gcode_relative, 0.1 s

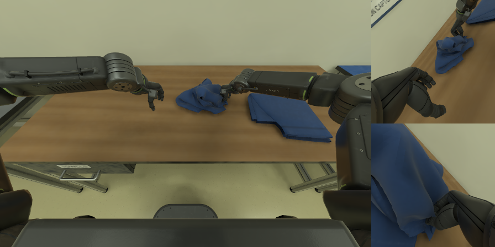R 652 -203 819, 1 1 -100, 98 18 1, 0, tips 13 32 105, 17 44 106, 3 42 106, -10 38 102, -23 40 91. L 498 113 933, 0 0 -100, -94 35 0, 48, tips 13 -9 105, 18 -69 105, 4 -70 105, -10 -71 102, -23 -71 92. Base. Head 0 52. Camera 129 0 1270, 62 0 -79, 0 -100 0

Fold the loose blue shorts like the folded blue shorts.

T1 G91 G1 X-0.4 Y0.0 Z3.0
